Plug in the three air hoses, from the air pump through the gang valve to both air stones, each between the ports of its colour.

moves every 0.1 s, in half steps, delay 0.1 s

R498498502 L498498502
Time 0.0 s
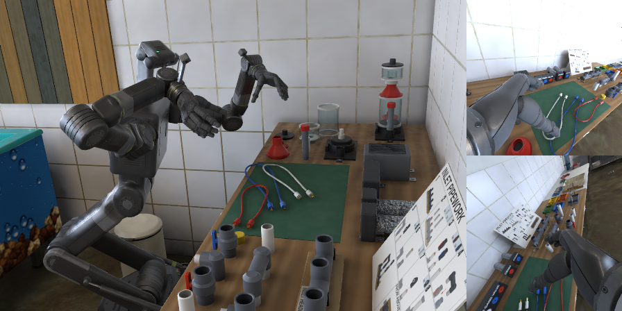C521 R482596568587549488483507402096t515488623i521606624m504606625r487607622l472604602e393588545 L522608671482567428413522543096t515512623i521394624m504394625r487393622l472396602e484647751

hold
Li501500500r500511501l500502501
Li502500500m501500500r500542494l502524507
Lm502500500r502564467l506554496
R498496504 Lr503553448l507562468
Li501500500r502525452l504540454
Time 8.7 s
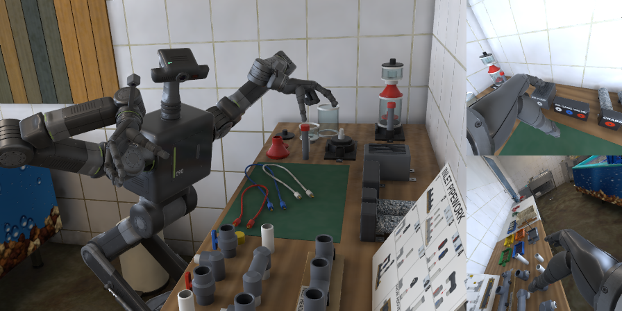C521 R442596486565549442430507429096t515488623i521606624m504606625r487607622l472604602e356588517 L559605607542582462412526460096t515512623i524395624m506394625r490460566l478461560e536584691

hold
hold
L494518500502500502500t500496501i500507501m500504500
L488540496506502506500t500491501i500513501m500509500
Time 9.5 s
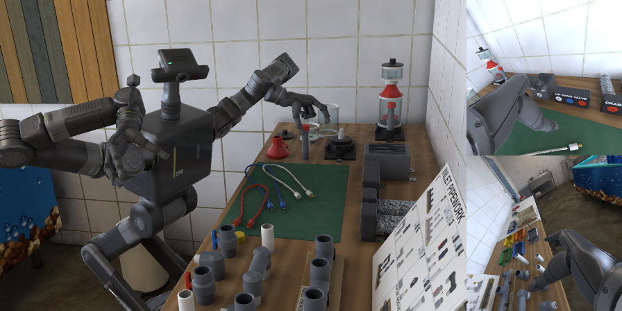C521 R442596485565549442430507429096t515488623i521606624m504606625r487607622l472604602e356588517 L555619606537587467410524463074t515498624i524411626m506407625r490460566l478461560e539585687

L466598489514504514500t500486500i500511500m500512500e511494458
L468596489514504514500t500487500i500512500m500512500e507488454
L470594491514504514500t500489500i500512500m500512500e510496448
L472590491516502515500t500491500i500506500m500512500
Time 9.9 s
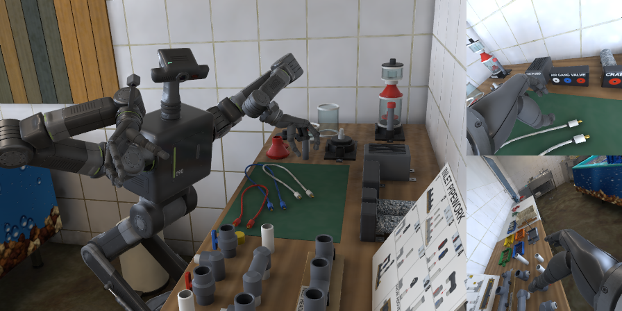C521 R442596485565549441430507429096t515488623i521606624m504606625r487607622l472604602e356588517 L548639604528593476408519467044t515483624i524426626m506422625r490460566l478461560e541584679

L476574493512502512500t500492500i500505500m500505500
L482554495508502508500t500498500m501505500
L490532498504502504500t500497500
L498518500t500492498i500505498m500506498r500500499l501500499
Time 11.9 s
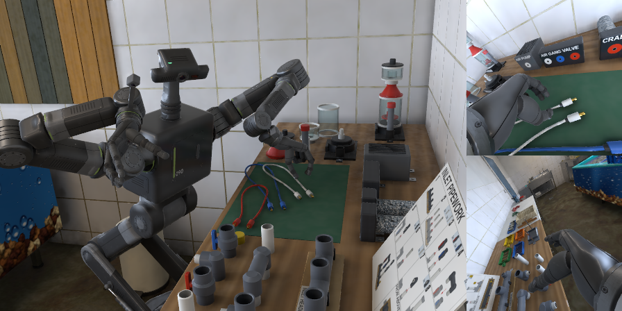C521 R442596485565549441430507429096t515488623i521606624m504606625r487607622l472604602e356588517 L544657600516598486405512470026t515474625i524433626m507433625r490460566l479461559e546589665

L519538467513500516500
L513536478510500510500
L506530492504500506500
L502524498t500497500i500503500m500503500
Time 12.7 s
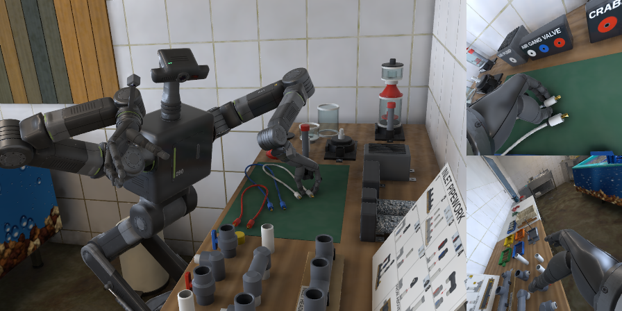C521 R443596485565549442430507429096t515488623i521606624m504606625r487607622l472604602e356588517 L548668593504600496404502471017t515470625i524438626m507437625r490460566l479461559e549594656

Lt500495500i500506500m500505500
Lt500500499i500501500m500506500
Lt500498499i500502499m500501499
Lt501488496i498508497m499504497r500500499l500500499
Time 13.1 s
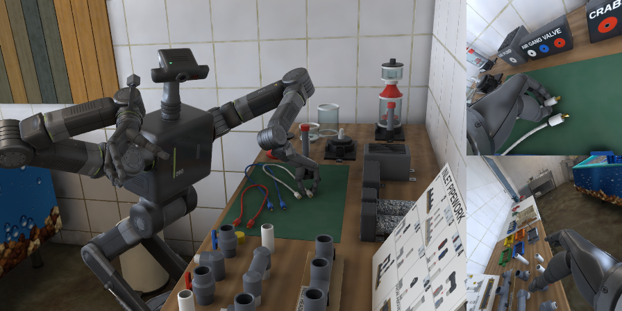C521 R443596485565549442430507429096t515488623i521606624m504606625r487607622l472604602e356588517 L548668593504600496404503471011t515468625i524441627m507442626r490460566l479461559e549594656

Lt502477493i498512496m499507496r500500497l500500498
Lt503471489i497515495m499511495l501500497
Lt503473489i497515494r500500497
Lm499512494r500500497l501499497
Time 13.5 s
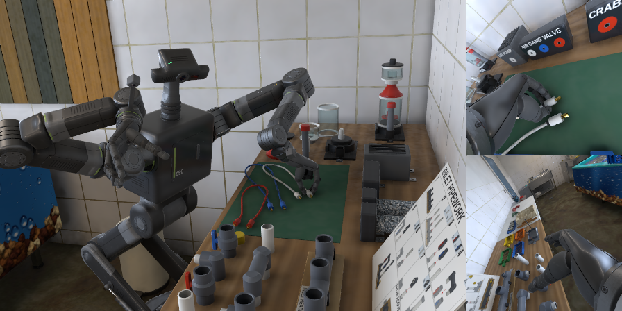C521 R443596485565549442430507429096t515488623i521606624m504606625r487607622l472604602e356588517 L548668593504600496404502471008t515465624i524441626m506442625r490460564l479461557e549594656

Lr500500497
Lr500500497l500500498
Lr500500497l500500498
L500488502e496490502
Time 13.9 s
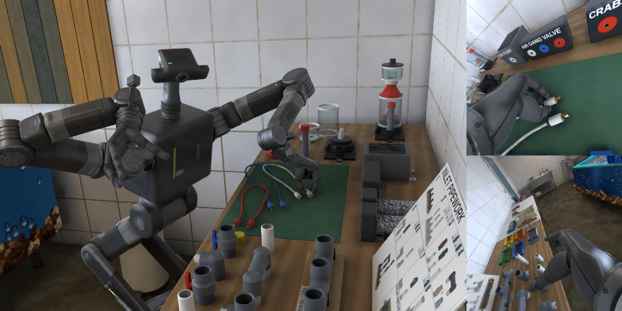C521 R443596485565549442430507429096t515488623i521606624m504606625r487607622l472604602e356588517 L548668593504600496404502471008t514465624i524442626m505442625r490460560l479460554e549594656

L500470502r500499497l500499498e492482506
L502458510496496500500e491480522
L505458524492486502500e493484538
L509464538488478506500r500499499l500499499
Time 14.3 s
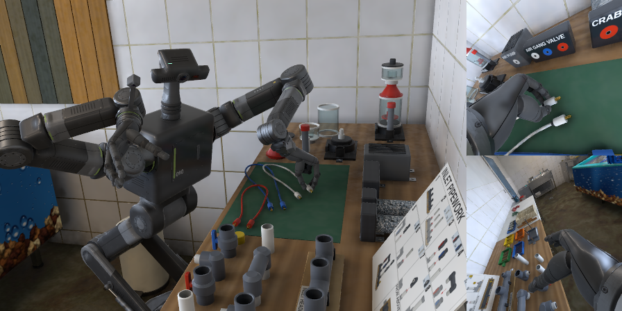C521 R443596485565549442430507429096t515488623i521606624m504606625r487607622l472604602e356589517 L548663594504600495405502469008t514465624i524442626m505442625r490459557l479459552e548592658

L510474550486470508500
L512478554484468509500
L512480556484466511500r500499499
L512482556484466511500
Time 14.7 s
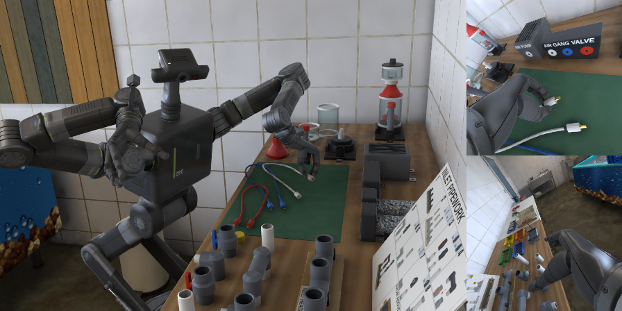C521 R443596485565549442430507429096t515488623i521606624m504606625r487607622l472604602e356588517 L550658603500599485413493451008t514465624i524442626m505442625r490459557l478459551e547592670

L512484556486466512500
L512486556486466514500
L514488556485468516500
L514492556485468516500
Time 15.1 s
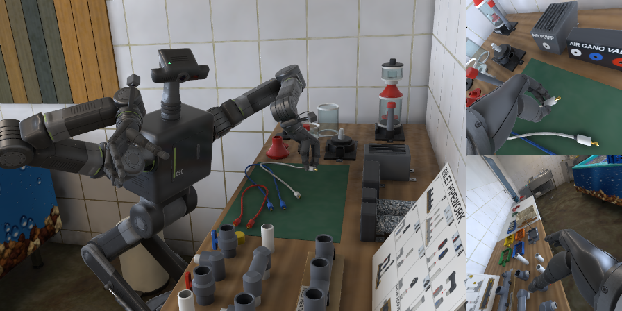C521 R443596485565549442430507429096t515488623i521606624m504606625r487607622l472604602e356588517 L552655614496596474428479434008t514465624i524442626m505442625r490458556l478459551e545596685

L514496558485466516500e478530571
L512498556485468518500e474528569
L512500558485468518500
L512502558487468520500
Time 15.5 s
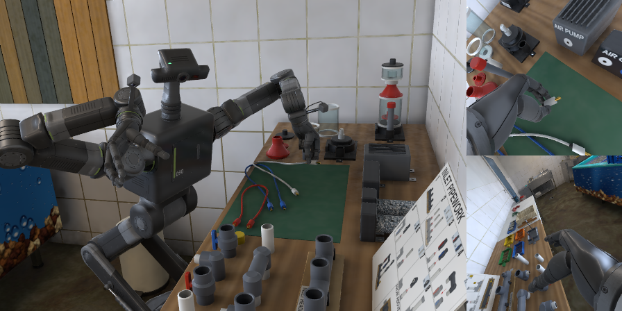C521 R443596485565549442430507429096t515488623i521606624m504606625r487607622l472604602e356589517 L555654625492592463448464423008t514465624i524442626m505442625r490458556l478459551e541602699

L512504558487470520500
L514504556487470520500
L512504556489472522500
L516504549489474520500
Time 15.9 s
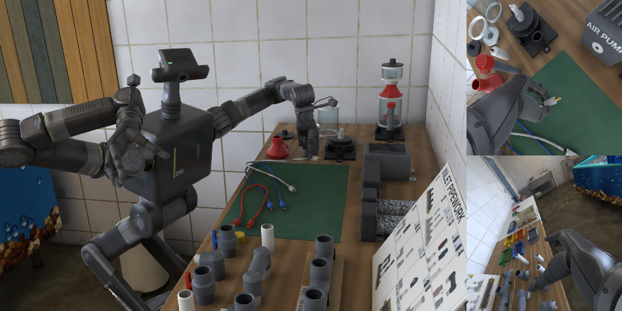C521 R443596486565549442430507429096t515488623i521606624m504606625r487607622l472604602e356588517 L557654636489587452471451418008t514465624i524442626m505442625r490458556l478459551e535610710

L525504537491478516500
L533504521494484512500
L542502503
L540500493
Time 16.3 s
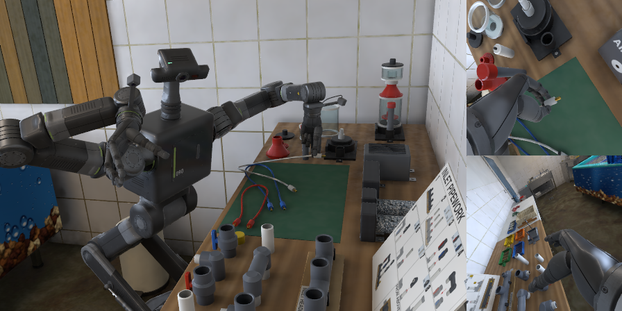C521 R443596486565549441430507429096t515488623i521606624m504606625r487607622l472604602e356588517 L562655642487583446487444418008t514465624i524442626m505442625r490458556l478459551e531616716

L528500491
L516500495
L510498496
L506498498
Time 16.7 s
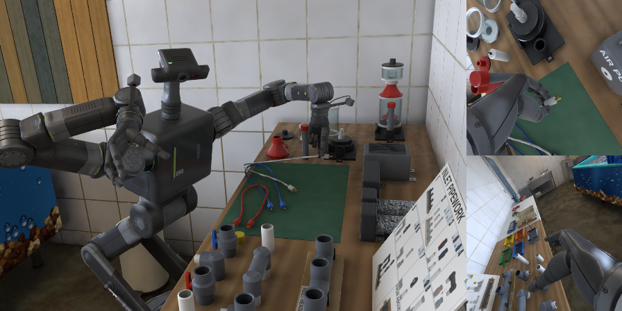C521 R443596486565549441430507429096t515488623i521606624m504606625r487607622l472604602e356588517 L568656641487583446487445418008t514465624i524442626m505442625r490458556l478459551e534614713

L504498498
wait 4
L500498498
hold
hold
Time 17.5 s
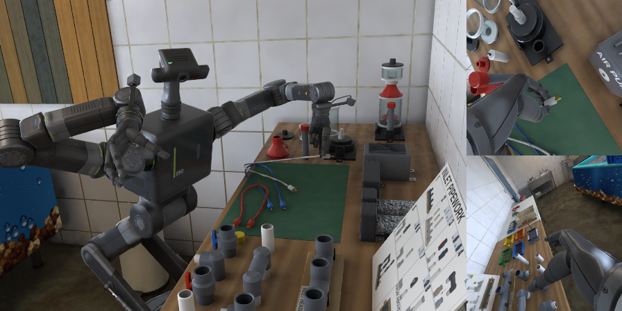C521 R443596486565549441430507429096t515488623i521606624m504606625r487607622l472604602e356588517 L569655641487583446487445418008t514465624i524442626m505442625r490458556l478459551e534614712

hold
L514506494
L530512489500498500500
L547520483
L557522482498496498500e517484475
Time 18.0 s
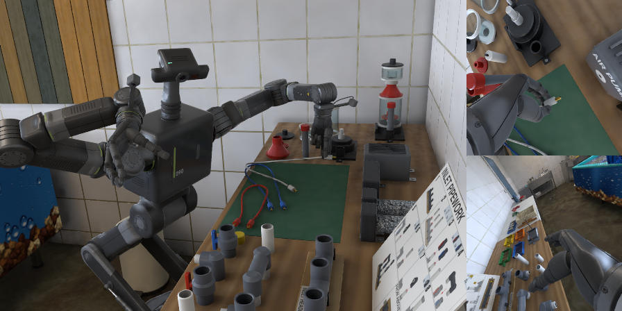C521 R442596486565549441430507429096t515488623i521606624m504606625r487607622l472604602e356588517 L571657640487583446488445418008t514465624i524442626m505442625r490458556l478459551e535613711

L559520482
L554510486
L544504487
L536500489
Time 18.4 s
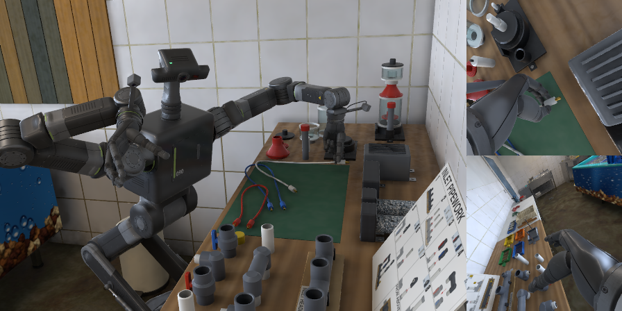C521 R443596486565549441430507429096t515488623i521606624m504606625r487607622l472604602e356588517 L582661636488583445489444418008t514465624i524442626m505442625r490458556l478459551e539610705

L520498493
hold
hold
hold
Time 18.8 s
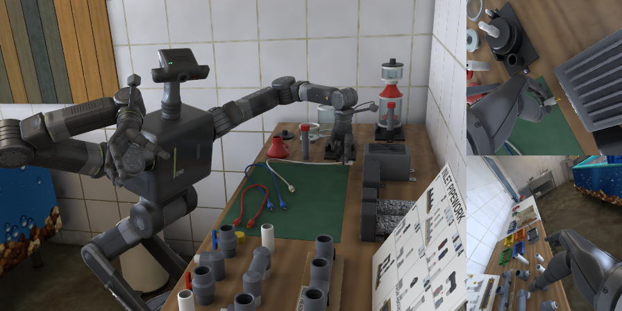C521 R443596485565549441430507429096t515488623i521606624m504606625r487607622l472604602e356588517 L587661635489583445488444418008t514465624i524442626m505442625r490458556l478459551e541609702

hold
L510498500500498498500
L522498497
L532498493
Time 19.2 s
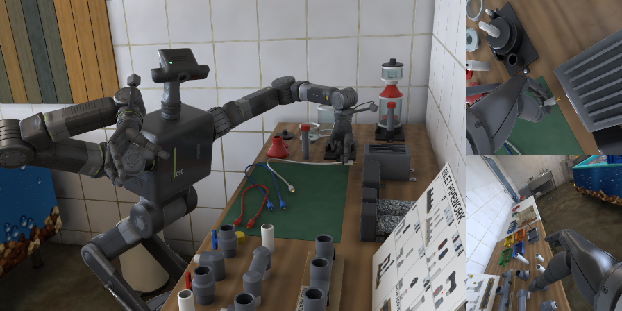C521 R443596486565549441430507429096t515488623i521606624m504606625r487607622l472604602e356588517 L589661635490583445489444418008t514465624i524442626m505442625r490458556l478459551e542609701

L534498491
L530496491
L524496493
L516496495
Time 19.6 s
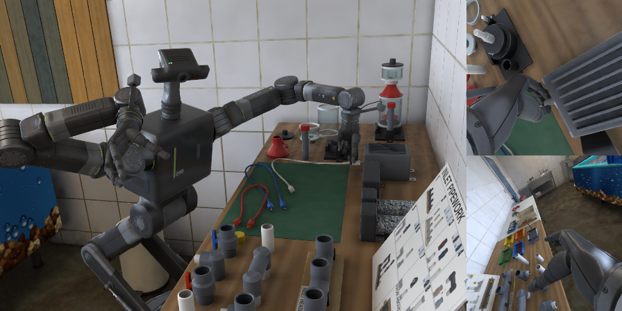C521 R443596485565549441430507429096t515488623i521606624m504606625r487607622l472604602e356588517 L594661633489583445489444418008t514465624i524442626m505442625r490458556l478459551e543608697

L510496496
hold
hold
L502496498t505477491i498514495m500511495r499499500
L500496498t503487495i499507497m500505497r499500503l500500502
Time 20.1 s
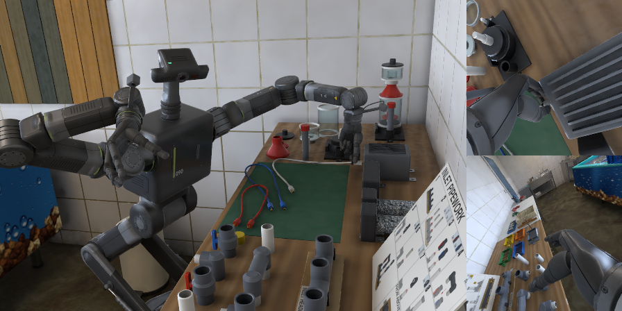C521 R442596486565549441430507429096t515488623i521606624m504606625r487607622l472604602e356588517 L595661633489583445489444418008t513465624i523442626m505442625r490458556l478459551e544608696

L496498500498502498500t502499500i500499499m501498500r500502508l500501503
L490500500498506496500t502503500i500496499m501495500l501502507
L482500503498508494500t502504500r500501504
L478500505500510492500i500498500m501496500r500500502
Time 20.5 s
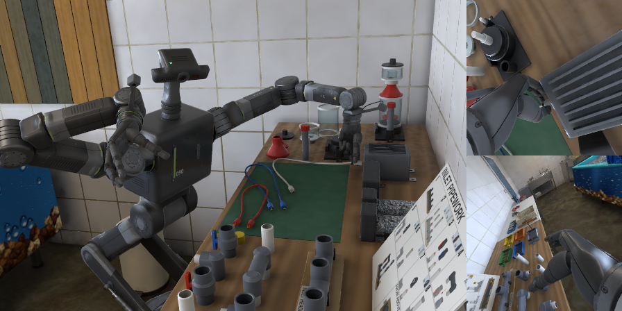C521 R443596485565549441430507429096t515488623i521606624m504606625r487607622l472604602e356588517 L594661633489583445486444418013t515467624i524438625m506439625r490460563l479460556e543609698

L484498503500508494500m500499500r500500502l500500502
Lt499500500
Li500501500
L498500500t500499500r500500501
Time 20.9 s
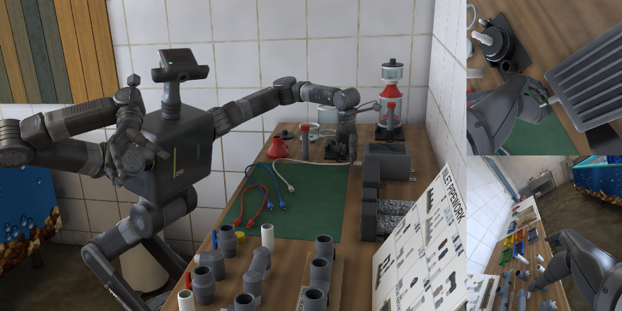C521 R443596486565549441430507429096t515488623i521606624m504606625r487607622l472604602e356588517 L592661634490583445481444419017t515469624i524437626m506437625r490460565l479461559e542609700

hold
hold
L502500502t500496500i500506500m500504500
L504500502
L504500502i500506500m500505500
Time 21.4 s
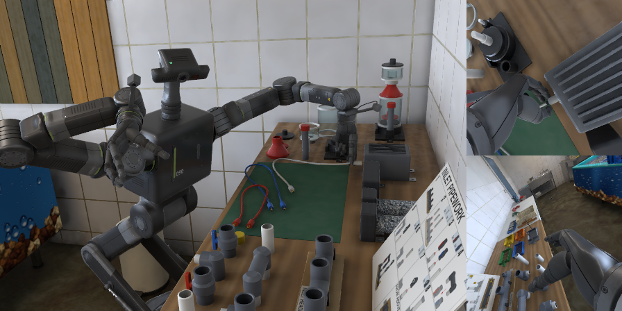C521 R443596486565549441430507429096t515488623i521606624m504606625r487607622l472604602e356588517 L592661634490583445481444419013t515467624i524440626m506439625r490460566l479461559e542609700

Lt500496500i499499499m500505500
L502498498t500501500m500505500
Lm500505500
L502498498m500505500
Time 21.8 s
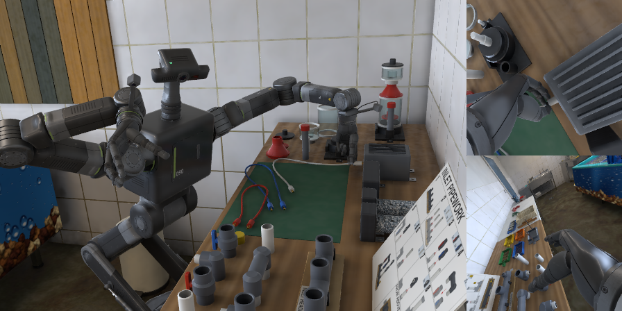C521 R443596486565549441430507429096t515488623i521606624m504606625r487607622l472604602e356588517 L593662634490583445481444419009t514466624i524440625m506444626r490460566l479461559e542609700

Lm500506500
Li500499500m500506499
Lm500507499
Lt502488497i500504499m500506497r500500499l500500499
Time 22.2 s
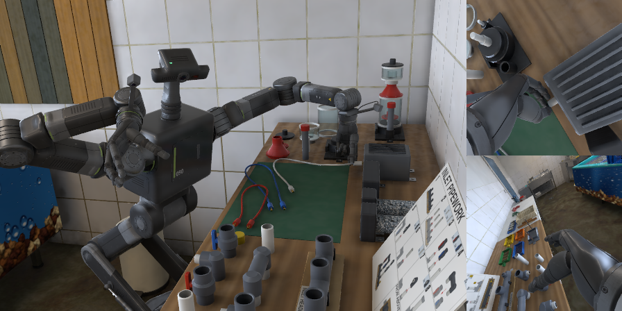C521 R443596486565549441430507429096t515488623i521606624m504606625r487607622l472604602e356588517 L593662634490583445481444419009t514468625i523439625m506449626r490460566l479461559e542609700

Lt503477492i499510497m499510493r500500497l500500497
Lt504468486i498514495m498514490l501500497
Lt504470487r500500497
Lr500500497l501499498
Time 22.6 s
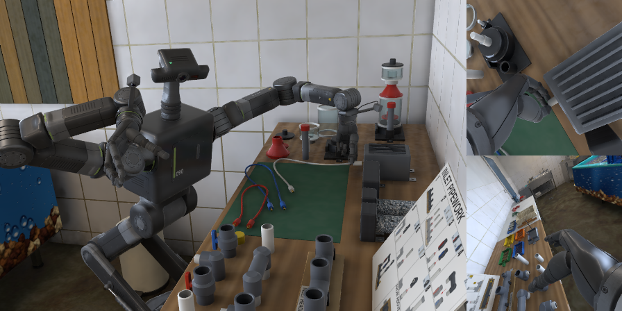C521 R442596485565549441430507429096t515488623i521606624m504606625r487607622l472604602e356588517 L593661634490583445481444419004t515465624i523443624m507449626r490460563l479461557e542609700

Lm498515491l500500498
Lt504471487i498511496r500500497l500500498
L504498502m498516491r500500497l500500498
L506498502l500499498
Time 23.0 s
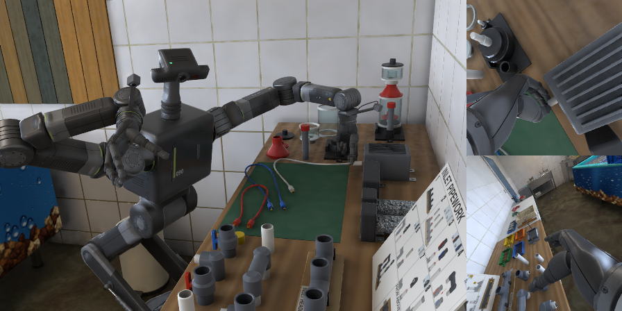C521 R443596486565549441430507429096t515488623i521606624m504606625r487607622l472604602e356588517 L593661634490583445481444419003t514465624i523444624m506449626r490460560l479460554e542609700

L508498502r500499497l500499498
L514498498t504470487l500499498
L518498497i498511496
L522498495r500499499l500499499e504488486
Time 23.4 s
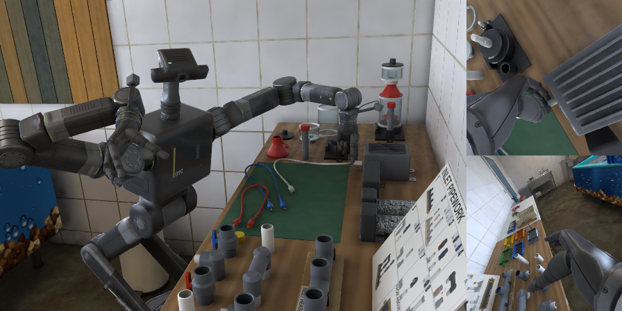C521 R442596486565549441430507429096t515488623i521606624m504606625r487607622l472604602e356588517 L593661634489583446481444419003t514465624i523444624m506449626r490459557l478459552e543609699

L524498495m498516491
L526498493i498512495r499499499
L524500493r499499499
L524498495t505470487r499498499
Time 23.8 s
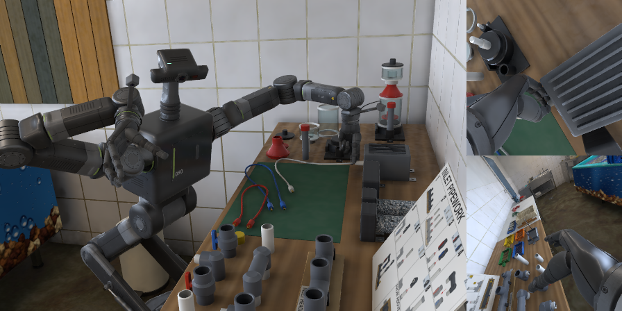C521 R442596486565549442430507429096t515488623i521606624m504606625r487607622l472604602e356589517 L595661634488583446481445419003t514464624i523444625m506449626r490458556l478458551e543608697

hold
hold
L520498495
L512498496
L504498500
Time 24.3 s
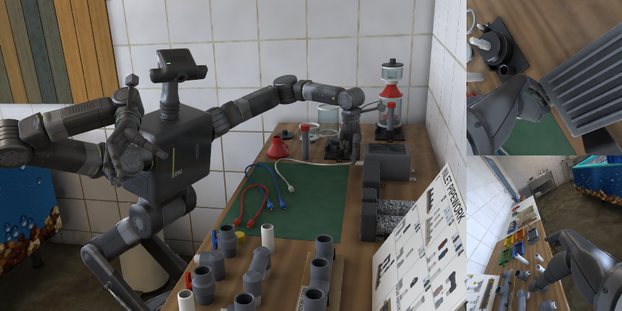C521 R442596486565548442430507429096t515488623i521606624m504606625r487607622l472604602e356588517 L595661634488583446481445419002t513464624i523444624m506449626r490457556l478458551e543608697

L496500502
L490500504t505470487
Lt504479492i499506497m499509494r500501502l500501501
L496500500t502496498i500496500m500495498r500501503l501501502
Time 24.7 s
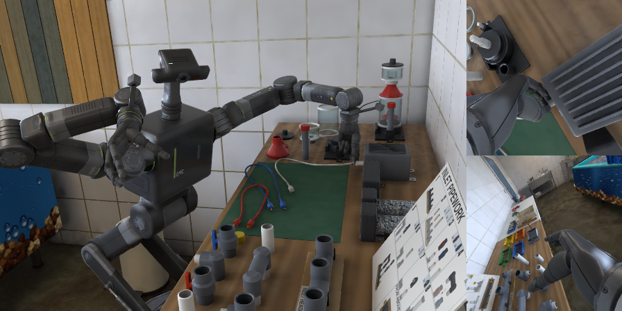C521 R443596485565549441430507429096t515488623i521606624m504606625r487607622l472604602e356589517 L594661634490583445481444419003t514465624i523444624m507449626r490457556l478458551e542608699

Lt501508500i501489501m500485499r500502508l501502507
L498498502t501510500i501489501m500484499r500501505
L496488512t501511501i500491501
L491474520t500505500i500497500m500495500r500500502l500501503
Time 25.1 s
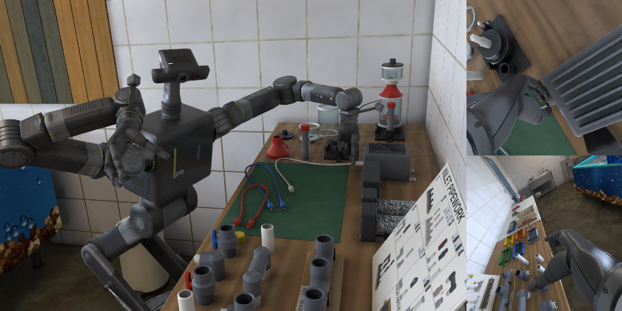C521 R443596485565549441430507429096t515488623i521606624m504606625r487607622l472604602e356589517 L594661635490583445481444419022t515471624i524434625m507435625r490459563l479460557e542608699

L481462523t500501500l500500502
L469456523m500501500r500500502l500500501
L447454516502504496500r500500502
L432456506504512492500
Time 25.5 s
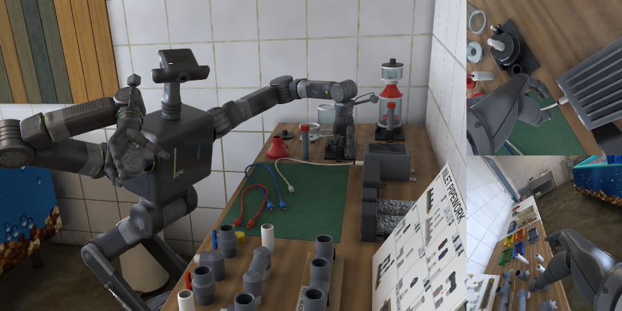C521 R443596486565549441430507429096t515488623i521606624m504606625r487607622l472604602e356589517 L589654639490583445480444419026t515474624i524432625m507432625r490459565l478461559e540609704

L428468490508520486500r500501501
L437482474513526482500
L443492466515530480500
L447494464513532480500e500482494
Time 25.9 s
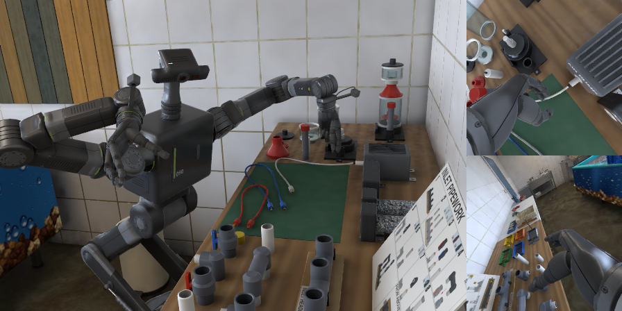C521 R443596486565549441430507429096t515488623i521606624m504606625r487607622l472604602e356589517 L576649637492587452463453420026t515474624i524432625m507433625r490460566l478461559e536609708

L447496466513532480500
L447496466515532480500
L447498464515532482500
L449496464515532484500
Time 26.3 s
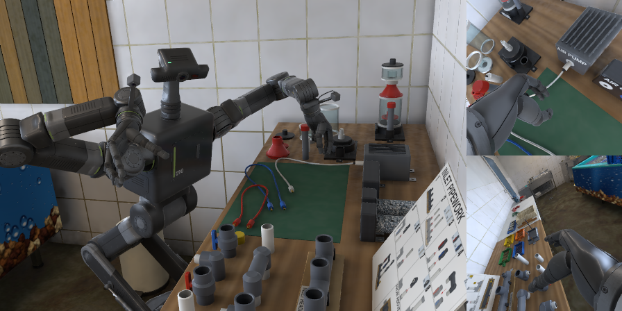C521 R442596486565549441430507429096t515488623i521606624m504606625r487607622l472604602e356588517 L566648630495593462441467426026t515474624i524432625m507433625r490460566l478461559e537606706

L449498464514534486500
L449498466514534486500
L447500466514534486500e509466466
L449502468514534486500
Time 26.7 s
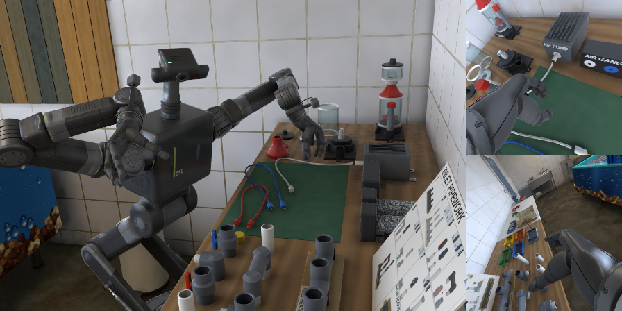C521 R443596485565549441430507429096t515488623i521606624m504606625r487607622l472604602e356588517 L555648624497596473422481440026t515474624i524432625m507433625r490460566l478461559e539601700

L451506468514534488500
L449508466516534491500
L451508466516534493500
L451508468516534493500
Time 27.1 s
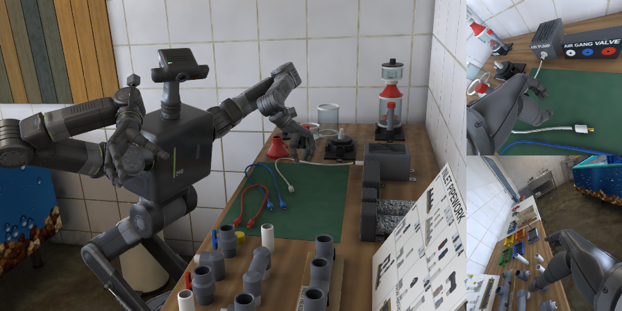C521 R442596485565549441430507429096t515488623i521606624m504606625r487607622l472604602e356588517 L545650618500599484409494458026t515474624i524432625m507433625r490460566l478461559e542594692

L451510468516534493500e508468442
L455510471514534492500e502468440
L463508475512528494500
L473506483510520498500
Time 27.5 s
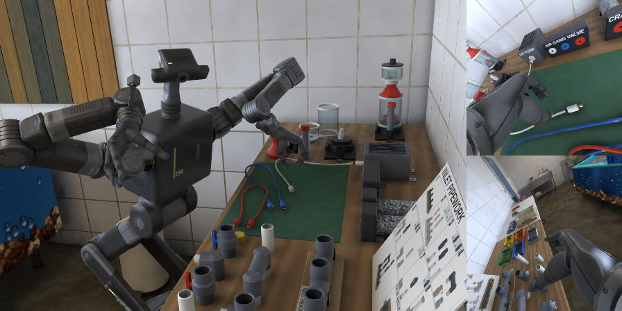C521 R442596485565549441430507429096t515488623i521606624m504606625r487607622l472604602e356588517 L536652612503600494402502480026t515474624i524432625m507433625r490460566l478461559e543588680

L484508491504510500500
L496508498
L500506500
L502504500500500500500
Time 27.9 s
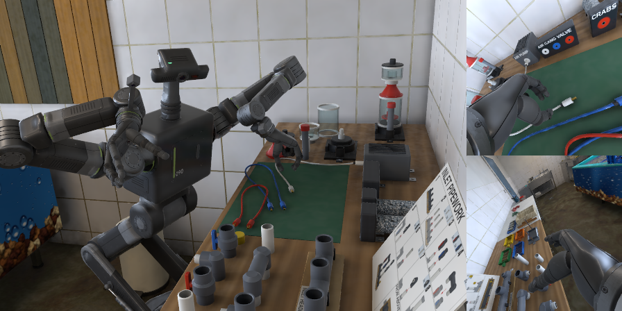C521 R442596485565549442430507429096t515488623i521606624m504606625r487607622l472604602e356588517 L533654610504600497401503487026t515474624i524432625m507433625r490460566l478461559e544587674

hold
hold
L500498502
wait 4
L502498502
hold
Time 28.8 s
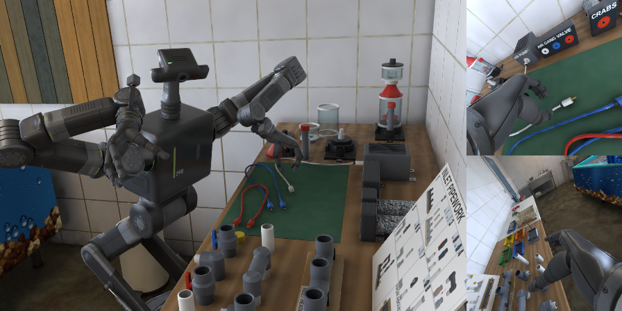C521 R442596485565549442430507429096t515488623i521606624m504606625r487607622l472604602e356588517 L533654610504600497401503487026t515474624i524432625m507433625r490460566l478461559e544587674

hold
L500500502
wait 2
L506514486500502500500
L511530472498504500500
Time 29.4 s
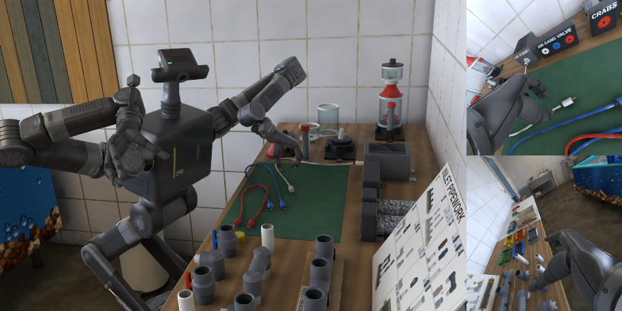C521 R442596485565549442430507429096t515488623i521606624m504606625r487607622l472604602e356588517 L533654610504600497401503487026t515474624i524432625m507433625r490460566l478461559e544587674

L511544464498504502500
L507548468496504502500
L503544478
L500536492
